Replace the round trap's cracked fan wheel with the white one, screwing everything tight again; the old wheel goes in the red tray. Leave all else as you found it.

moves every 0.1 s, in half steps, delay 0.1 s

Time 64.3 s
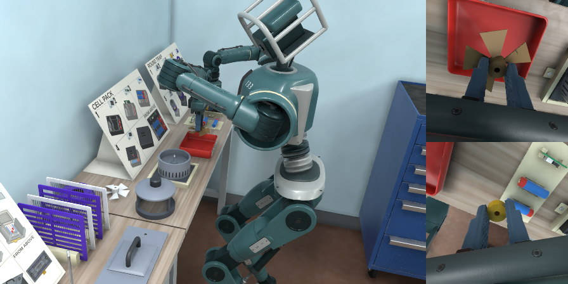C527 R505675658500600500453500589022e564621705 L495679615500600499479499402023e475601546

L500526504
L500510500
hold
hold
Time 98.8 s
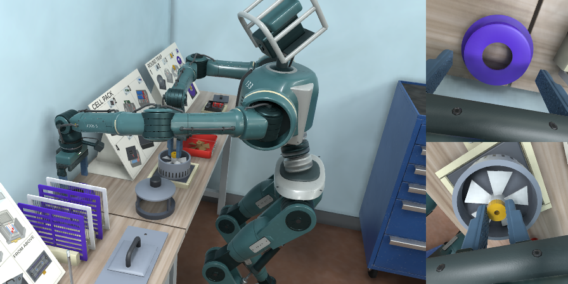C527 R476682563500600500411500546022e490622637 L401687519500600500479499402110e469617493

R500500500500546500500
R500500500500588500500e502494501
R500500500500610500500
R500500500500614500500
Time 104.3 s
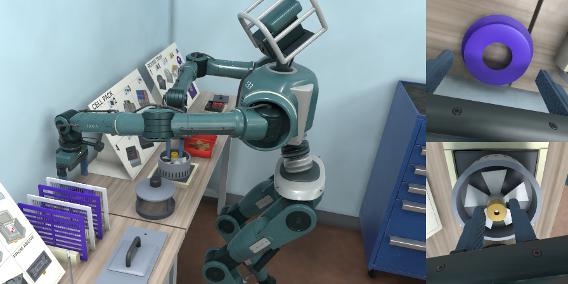C527 R476682563500600500599500510032e490621637 L401687519500600500479499402110e469618493

R500500500500394500500
R500500500499394502500e500498500
R500500500499394502500
R500500500500394500500
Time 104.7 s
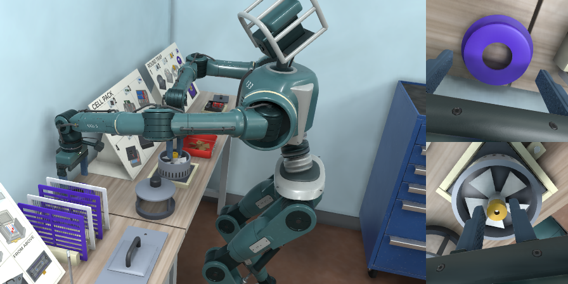C527 R476682563500600500563500577032e490621637 L401687519500600500479499402110e469618493

R500500500500394500500e500500500
R500500500500394500500
R500500500500394500500
R500502500498394499500e499502502
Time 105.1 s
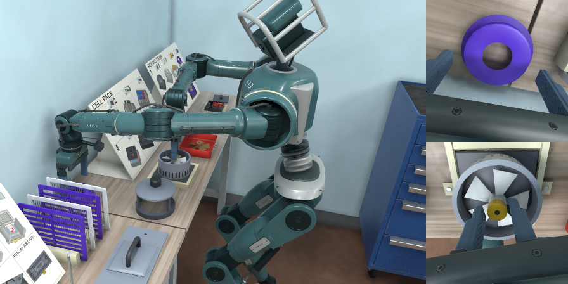C527 R476682563500600500490500600032e490621637 L401687519500600500479499402110e469617493

R500500500498394499500
R500500500499394502500
R500500500499402502500
R500500500500438500500
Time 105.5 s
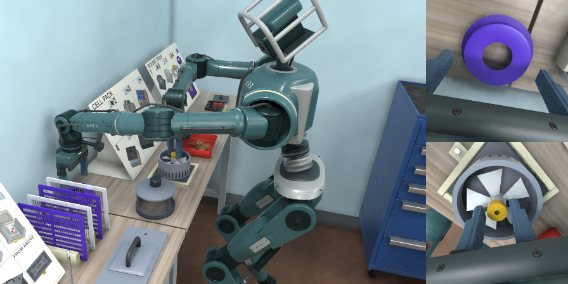C527 R476682563500600500423500563032e490622637 L401687519500600500479499402110e469617493

R500500500500476500500
hold
R500500500500500500468
hold
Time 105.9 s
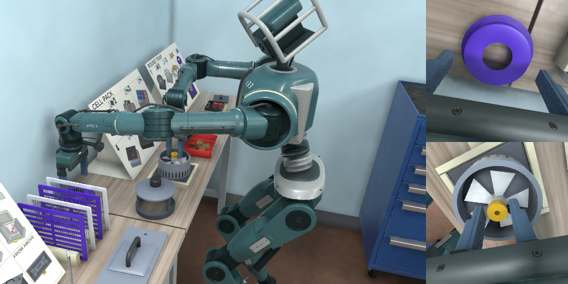C527 R476682563500600500408500539032e490622637 L401687519500600500479499402110e469617493

hold
hold
R500500500500508500500e499494502 L500504500
R500500500500546500500e500492500 L500520500
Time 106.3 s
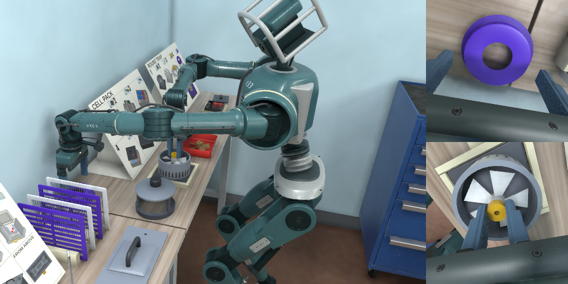C527 R476682563500600500408500539022e490622637 L401687519500600500479499402110e469617493

R500500500500588500500 L501538498
R500500500500606500500 L499544497
R500500500500610500500e500498500 L498540499
R500500500501612498500 L500524500
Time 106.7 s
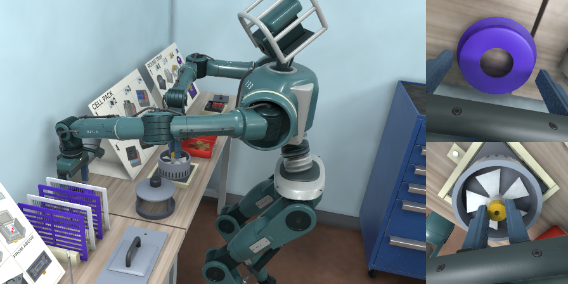C527 R476682563500600500440500580022e490622637 L400694519500600499479499402110e469621494

R500500500501610498500
R500500500500612500500e500500500
R500500500500612500500 L500500500
R500500500501612498500e501494503
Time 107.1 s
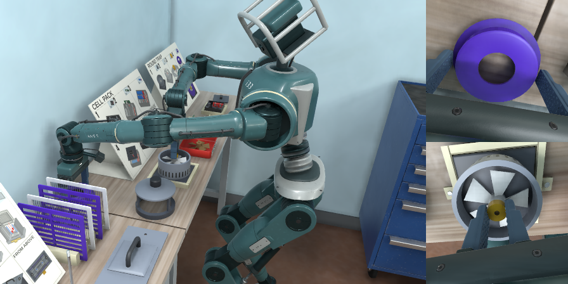C527 R476682563500600500518500598022e490621637 L400697519500600499479499402110e469623494

R500500500501612498500
R500500500501610498500
R500500500501612498500
R500500500501612498500e500496500
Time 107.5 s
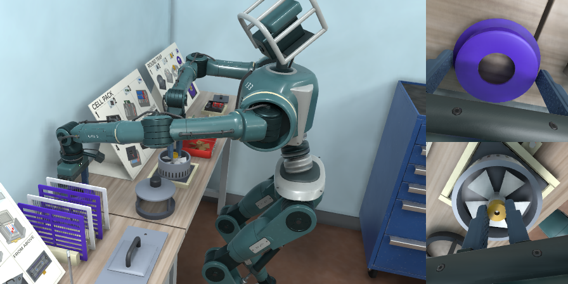C527 R476682563500600500585500553022e490621637 L400697519500600499479499402110e469623494

R500500500501610498500
R500500500501612498500
R500500500501612498500
R500500500501610498500e500496496
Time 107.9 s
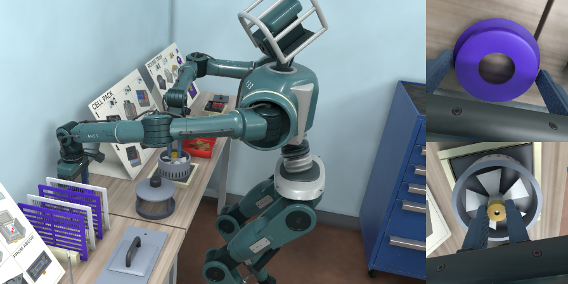C527 R476682563500600500596500473022e490621637 L400697519500600499479499402110e469623494

R500500500501610498500
R500500500501612498500
R502500501501610498500
R503500499501600498500e500496500
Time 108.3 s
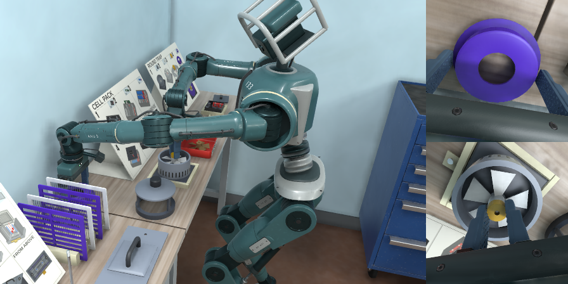C527 R476682563500600500546500411022e490620637 L400697519500600499479499402110e469623494

R500500500500588500500
R500500500500578500500
R500500500498570499500
R500500500498562499500e500498500
